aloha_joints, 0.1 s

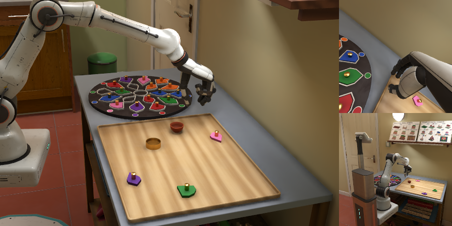R joints -12 25 87 -1 36 -20, 750 185 77, 0 2 -100, 95 30 1, 33, tips 21 39 176, 34 94 178, 8 94 178, -14 58 94, -30 55 85. Torso joints 359. Base. Camera 508 -1400 789, 8 90 -43, 100 -8 2
[-0.208, 0.433, 1.518, -0.023, 0.631, -0.345, 0.25, 0.021, 0.039, 0.176, 0.034, 0.094, 0.178, 0.008, 0.094, 0.178, -0.014, 0.058, 0.094, -0.030, 0.055, 0.085, 0.359, 0.000, 0.000, 0.000]

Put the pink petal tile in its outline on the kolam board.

[-0.146, 0.446, 1.499, -0.172, 0.631, -0.147, 0.25, 0.021, 0.038, 0.176, 0.034, 0.094, 0.178, 0.008, 0.093, 0.178, -0.014, 0.058, 0.094, -0.030, 0.055, 0.084, 0.359, 0.000, 0.000, 0.000]
